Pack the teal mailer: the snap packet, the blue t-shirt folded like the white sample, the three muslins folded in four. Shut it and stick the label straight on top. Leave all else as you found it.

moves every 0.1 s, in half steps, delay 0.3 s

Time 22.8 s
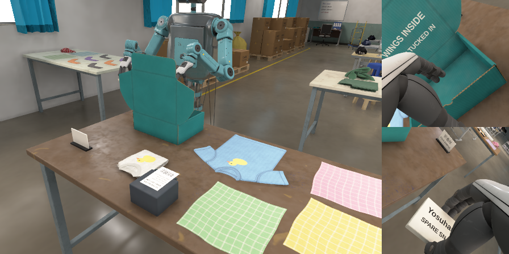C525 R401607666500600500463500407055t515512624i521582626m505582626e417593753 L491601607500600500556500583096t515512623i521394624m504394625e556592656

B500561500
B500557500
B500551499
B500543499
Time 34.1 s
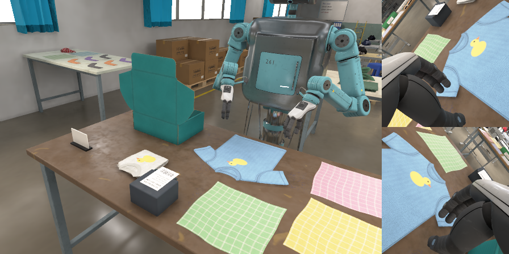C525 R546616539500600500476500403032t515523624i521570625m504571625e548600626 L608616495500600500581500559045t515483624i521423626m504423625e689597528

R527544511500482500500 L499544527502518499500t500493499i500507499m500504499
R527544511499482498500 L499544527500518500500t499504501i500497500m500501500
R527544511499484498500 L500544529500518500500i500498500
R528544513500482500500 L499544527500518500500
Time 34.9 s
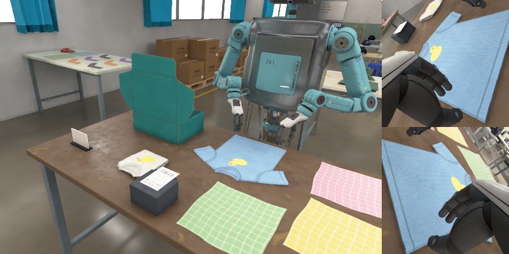C525 R560634545500600500505500400035t515522624i521571625m504572625e549598639 L609634511500600500594500534033t515477624i521429625m504428625e701594536

hold
R500500500
R500504500 L500504500
R500522500 L500522500
R500538500 L500540500
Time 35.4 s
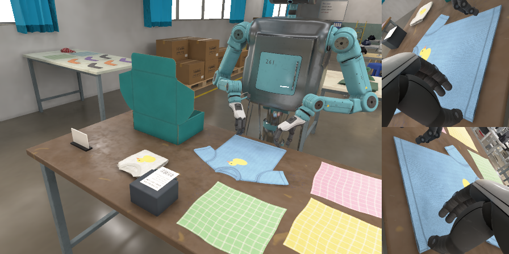C525 R563638546500600500511500401035t515522624i521571625m504572625e549597641 L609638514500600500596500528034t515478624i521429625m504428625e702594537

R500534500 L500534500
R500520500 L500518500
R500512500 L500512500
R500510500 L500510500
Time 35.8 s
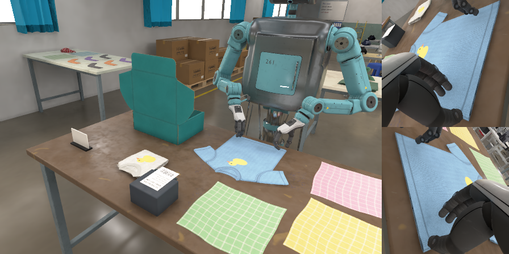C525 R563643546500600500511500401035t515522624i521571625m504572625e550597641 L609643514500600500596500528034t515478624i521429625m504428625e702594538

hold
hold
R500502500
hold
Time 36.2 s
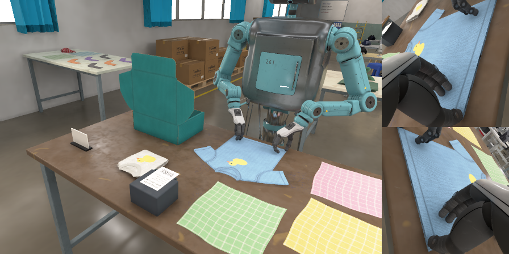C525 R563646546500600500511500401035t515522624i521571625m504572625e550598641 L609646514500600500596500528034t515478624i521429625m504428625e702594538

Rt500502500i500498500m500498500 L500502500t500498500i500501500m500502500
Rt500506499i500497500 Lt501493499i500503500
R500504500t501518496i500489498m500494499 L500504500t502481496i500511498m500506499
Rt503529491i499482495m500491497 Lt503469489i499520494m500510497
Rt504534486i499477492m500487496 Lt503467486i499523492m500512496
Rt503522490i499484494 Lt502480491i499515495m500510497
Rt501512495i500490497m500494499 Lt501490497i500511497m500505500
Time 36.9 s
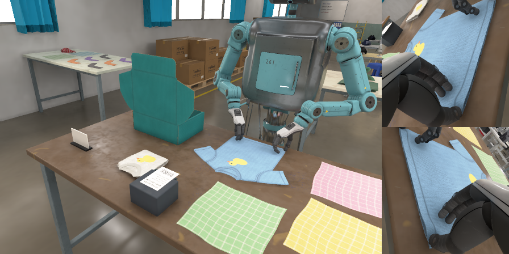C525 R563646546500600500511500401026t515528623i521568625m504570625e550598641 L609646514500600500596500528024t516471623i521432625m504431625e702594538

Rt501510496i500490497 Lt501498501i500508498
Rt501512495i500488496m500496499 Lt499519508i501494503m500495504
Rm500495499
Rt501516494i499486495m500494499 Lt500512506i500496502m500498502
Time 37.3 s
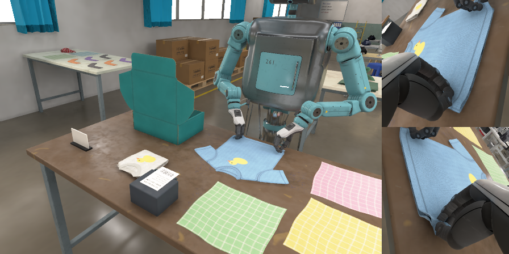C525 R563647546500600500511500401000t517544619i521558623m504560623e550598641 L609647514500600500596500528000t516449617i521443623m504443622e702594538

Rt502523489i499481492m501491497 Lt500500502i500501501m500503501
Rt503524487i499479491m501491496
Rt503526486i499477490m501490496 Lt500495500i500503500m500504500
Lt500495500i500504500m500505500
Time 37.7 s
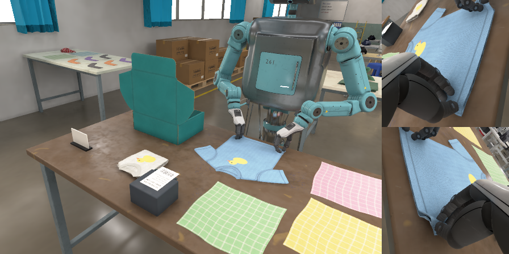C525 R563647546500600500511500401000t517544620i521558624m504559624e550598641 L609646514500600500596500528009t515465624i521440625m504440625e702594538

Rm500490496 Lt500495500i500504500m500505500
Rt503527485i500476489m500489495 Lt500495500i500504500m500505500
Lt500495500i500504500m500505500
Rm500489495 Lt500495500i500504500m500505500
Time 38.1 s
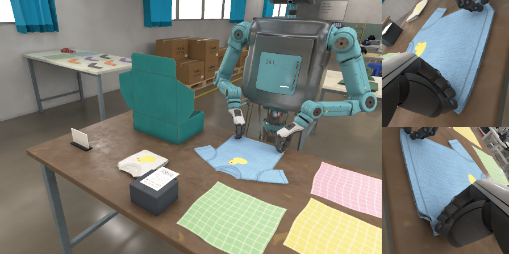C525 R563646546500600500511500401000t517544621i519558625m505557624e550598641 L609646514500600500596500528000t515460625i521444625m504445625e702594538

Rt503528484i498476488 Li500505500m500505500
L502504499i500506499
Lt501489497i499506498m500503499
Lt503473489i498515493m501508495
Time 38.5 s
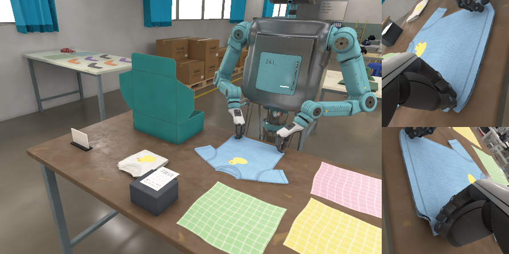C525 R563646546500600500511500401000t518544621i522558625m504557624e550598641 L609646514500600500596500528000t515457626i521447626m504450626e702594538

Lt505460479i497524487m501512492
Lt506458476i497527485m501513492
hold
hold
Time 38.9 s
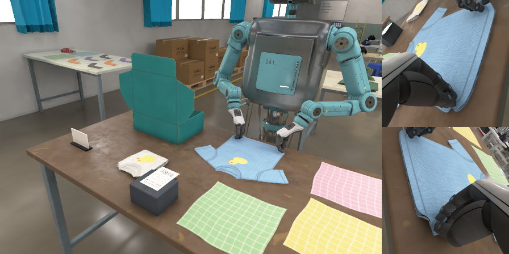C525 R563646546500600500511500401000t518544621i522558625m504557624e550598641 L609646514500600500596500528000t514454625i521448626m505453625e702594538

Lt507463478
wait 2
R499488498502500499500 L500488500503500498500
R498472497505500497500 L499472498505500497500
R497462495505502497500t502529484m501489495 L497462495505498497500
R497460495505502497500i497475488 L497462495505498497500
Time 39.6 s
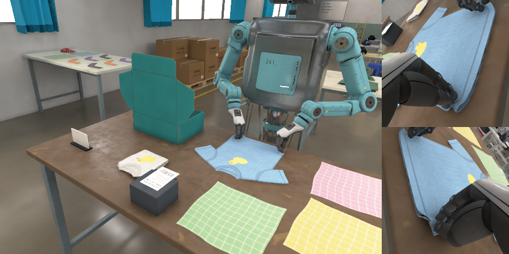C525 R563646546500600500511500401000t518544621i522558625m504557624e550598641 L609646514500600500596500528000t514451624i522449626m504453625e702594538

R497462495505502497500 L497462495505498497500
R497466495507502496500m500492496 L497466495505498497500t501504501i499501500m500497501
R498478497t502528484i498474488 L498478497t501506501
R500492500 L499492498502500499500
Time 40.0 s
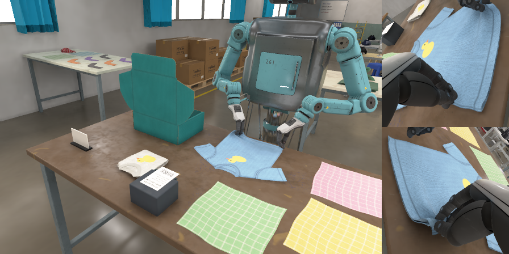C525 R562639545502600503510503401000t519545621i522558625m505553623e548598639 L608639513502600503596497529000t514451624i522449626m504453625e700594535

Li499503499m500498500
Rt503529483i499473487 Lt501499499i499503499m500499500
Rm501492496 Li500503499
Lt501496498i500503499
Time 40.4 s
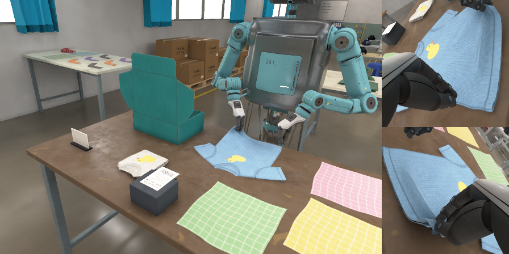C525 R562635545504600506509505401000t518545621i521558625m504552623e547598636 L608634512504600506595495530000t515456625i522447626m504452625e699595533

Lt501498498i500501499m500499500
Lt501498499
hold
Lt501496499
Lt501496499
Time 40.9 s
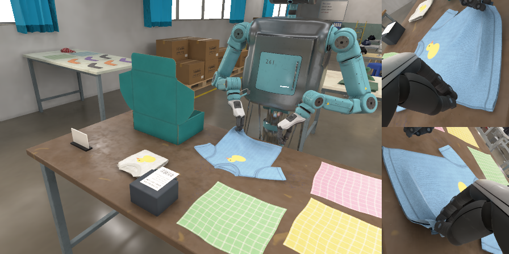C525 R562635545504600506509505401000t518545621i520558626m505552623e547598636 L608635512504600506595495530000t514458624i521450625m504451625e699595533

Li501498500m500501500
Lt501497499
hold
Lt501498499i501497501
hold
Lt501497499i500498500
hold
Lt501497499
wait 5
Li501498500
hold
hold
hold
hold
Lt500497499
hold
Li500497501
L499500503t501498499i501496501m500499500
L497502507t500506500i501489502m500492501
L494506509498500501500t500521501i503477502m500480501
L494508509497502502500t500528500i502470501m500477500
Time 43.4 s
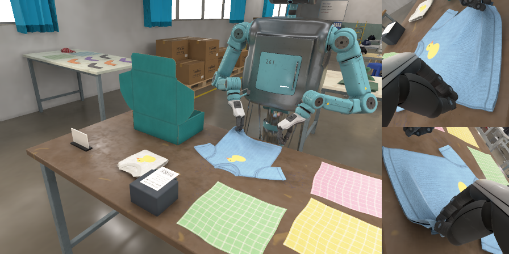C525 R562635545504600506509505401000t518545621i520558626m505553623e547598636 L608635512504600506595495530000t513459624i522451625m504450625e699595533

L495508511t501523500i500477500m500478500
L495506511498500501500t501512499i498486498
L493506512498500501500i498495499
L493506512497500502500i498499499
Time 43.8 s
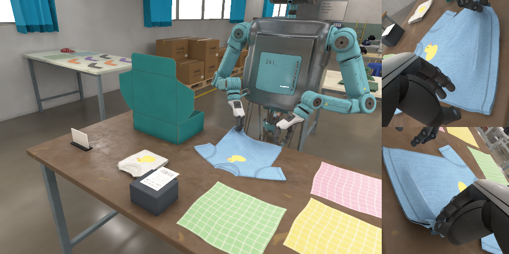C525 R562635545504600506509505401000t518545621i520558626m505553623e547598636 L607636514503600504596496529036t513480625i524428627m504430626e698595534

L493506512t501500500i499500499
L493506512498502501500
L493508512498502501500
L495508511497500502500t500499501i500501500
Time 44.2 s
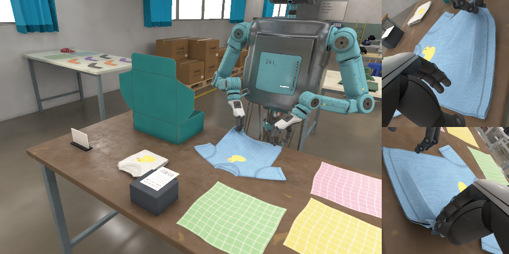C525 R562635545504600506509505401000t518545621i520558626m505553623e547598636 L606637517502600503596497529052t514487624i522420626m504421626e698596537

L495506511
L493506512498502501500
L494510509498502501500
L497526507
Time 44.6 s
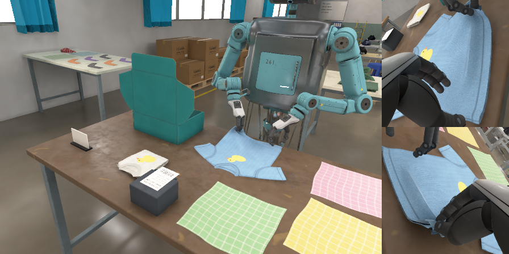C525 R562635545504600506509505401000t518545621i520558626m505553623e547598636 L604639519501600501596499528051t515487624i522420625m504421626e697596539

L499536503
L500530500
L500518500
L500512500
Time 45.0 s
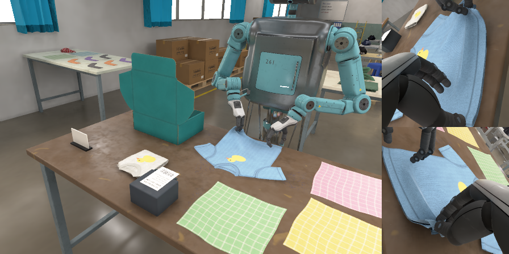C525 R562635545504600506509505401000t518545621i520558626m505553623e547598636 L603642521500600500596500528050t515486625i522421626m504421626e697597541

L500510500
hold
Lm500499500
Li499499500
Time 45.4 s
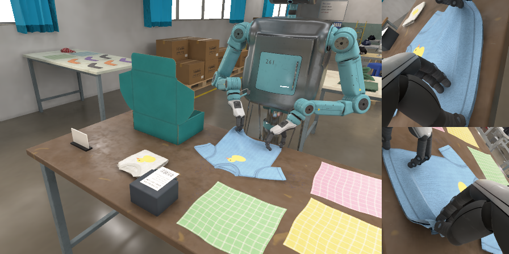C525 R562635545504600506509505401000t518545621i520558626m505553623e547598636 L603646520500600500596500528050t515486625i521421626m504421625e697597541

hold
Lt500497499i500501500m500501500
Lt501489498i500507499m500503499
Lt502478496i500514498m500507499
Lt502474494i499518496m500510498
Lt502478495i500516497m500510499
Lt500491498i500509498
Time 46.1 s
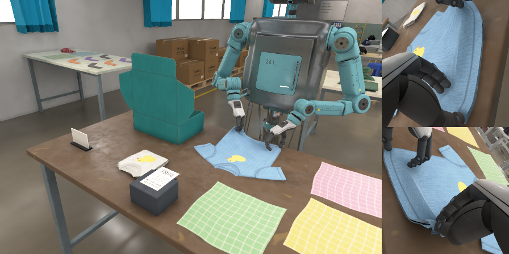C525 R562635545504600506509505401000t518545621i520558626m505553623e547598636 L603646520500600500596500528041t515480624i521424625m504423624e697597542

L502502499500500500500t499502502i500502501
Lt499507503i500498502m500501501
Lt499512503i500494502m500498501
Lt499515503i500489502m500495502
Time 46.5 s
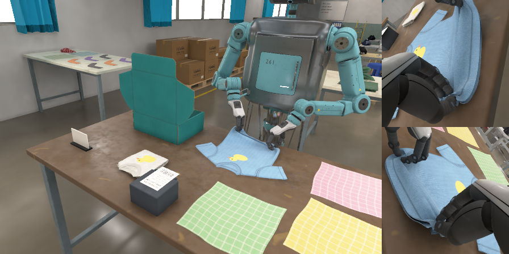C525 R562635545504600506509505401000t518545621i520558626m505553623e547598636 L603647520500600500596500528006t517458619i521440622m504434623e697597542

Lt499514503i500489502m500494502
Lt499511502i500490502m500494502
L500504500t500508501i501492501
Li501493501m500496501
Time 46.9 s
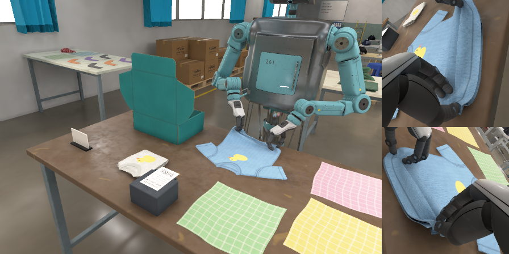C525 R562635545504600506509505401000t518545621i520558626m505553623e547598636 L603646520500600500596500528023t515471623i521435624m504432624e697597541

Lt500501500i501495501m500498501
Lt500493499i500501500m500501500
Lt501482497i499509499m500505499
Lt503471491i499517495m500509497
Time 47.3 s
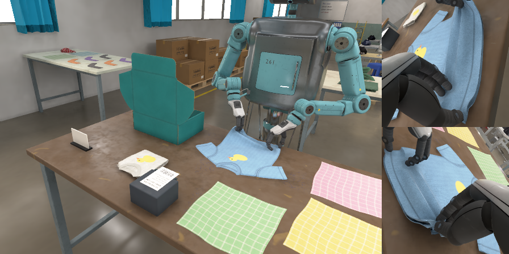C525 R562635545504600506509505401000t518545621i520558626m505553623e547598636 L603646520500600500596501528037t515480624i521428625m504428625e697597541

Lt503470489i499520494m500511497
Lt503476490i500517494m500510497
Lt501489496i500510497m500506499
Lm500504500
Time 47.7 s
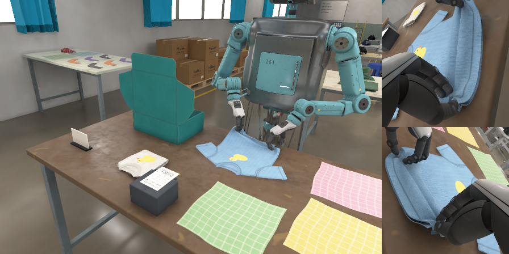C525 R562635545504600506509505401000t518545621i520558626m505553623e547598636 L603647520500600500596500528007t517459620i520439623m504434623e697597542

Lt501492497i499510497
Li499511497m500503500
Lt501492498
Lt501488495i500513496m500504499
Lt503478489i499520492m501507498
Lt503476487i499521491m501508497
Lt503475486i499522490
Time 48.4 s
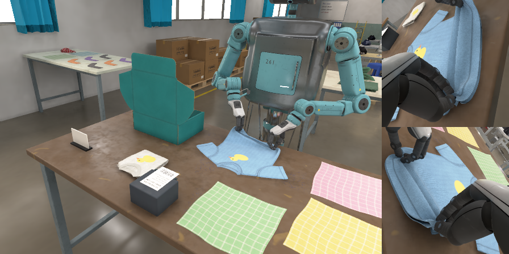C525 R562635545504600506509505401000t518545621i520558626m505553623e547598636 L603647520500600500596500528000t517455620i521441624m504443623e697597542

Lt505474486i502523490m500507497
hold
Lt504481489m500506498
Lt505481489i499521490
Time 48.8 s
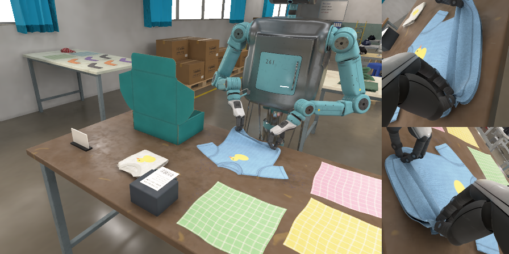C525 R562635545504600506509505401000t518545621i520558626m505553623e547598636 L603646520500600500596500528000t516452619i522443624m505447622e697597541

hold
hold
Lt505480488m501506497
L503498501500502500500
L504476499499512503500
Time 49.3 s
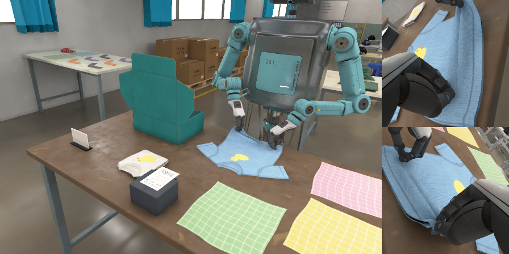C525 R562635545504600506509505401000t518545621i520558626m505553623e547598636 L603647520500600500596500528000t515448618i521445624m504448622e697597541

L509460499499522506500t504481489i498520490
L512468499500528507500t502495497i499509496m500497501
L512488499500526507500t501520505i500489501m500484503
L506498498501516504500t500536506i500480501m500479503
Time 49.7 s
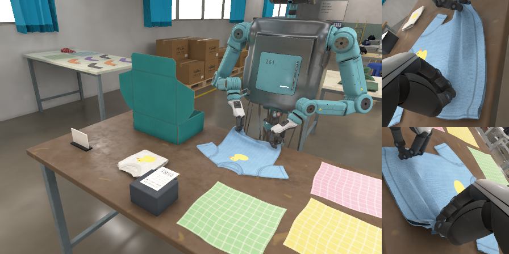C525 R562635545504600506509505401000t518545621i520558626m505552623e547598636 L604643520498600499598502522000t515447618i522445624m505448622e698596540

L502500499t500535506i500479501m500476502
L500500500500500500500t500524502i499484501
Lt500510500
hold
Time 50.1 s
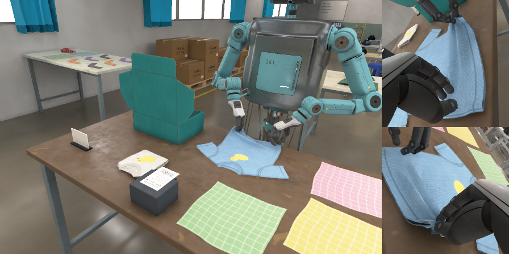C525 R562635545504600506509505401000t518545621i520558626m505552623e547598636 L606641520495600500600505507023t515470624i522432625m505432625e703592532

hold
L500516500m500499501
L500528500
L501526502
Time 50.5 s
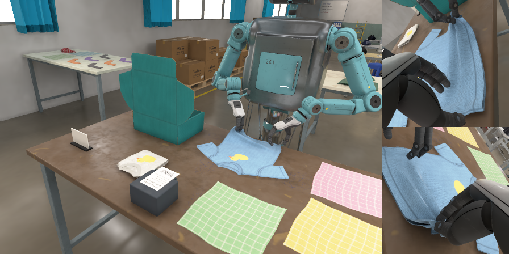C525 R562635545504600506509505401000t518545621i520558626m505552623e547598636 L606641520495600500600505508049t515485624i521421626m504421625e703592532

L500516500
L500512500
L500510500
L500506500
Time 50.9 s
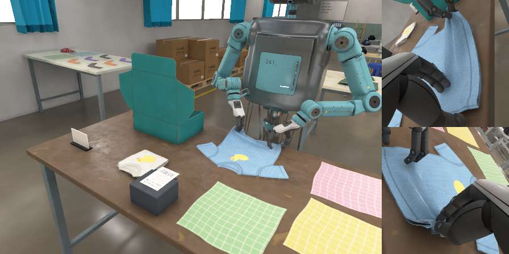C525 R562635545504600506509505401000t518545621i520558626m505552623e547598636 L606645520495600500600505508050t515486624i521421626m504420626e703592532

L500506500
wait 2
Lt500497500i500502499m500501499
Lt501488499i500508499m500505499
Lt502477496i500515497m500508498
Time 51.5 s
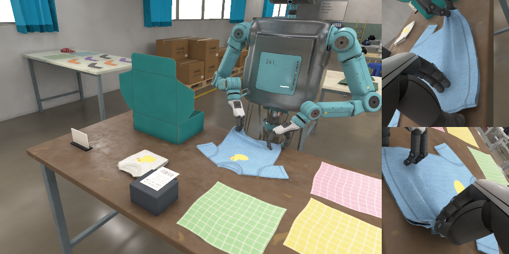C525 R562635545504600506509505401000t518545621i520558626m505552623e547598636 L606646520495600500600505508050t515486624i521421626m504420626e702593532

Lt502469493i500518497m500510498
Lt502477494m500509498
Lt500493499i500506500m500506500
Lt499504503i500500501m500504501
Lt499508504i500498501
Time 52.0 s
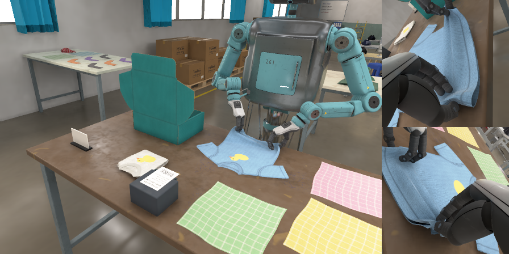C525 R562635545504600506509505401000t518545621i520558626m505552623e547598636 L606647520495600500600505508014t517462620i521437623m505429623e702593532

Lt499507503i500497501
Lt499509502i500494501m500498500
Lt499512502i500491502m500496501
Lt499512502i500491502m500495501
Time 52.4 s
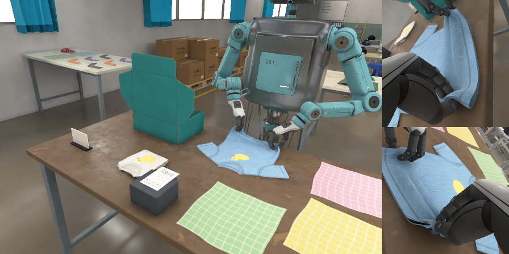C525 R562635545504600506509505401000t518545621i520558626m505552623e547598636 L606647520495600500600505508012t516463622i521439623m505433624e703593533

Lt500512502i500492501m499496501
Lt500511502i500494501m499497501
Lt500511501
Lt499510501i500499500
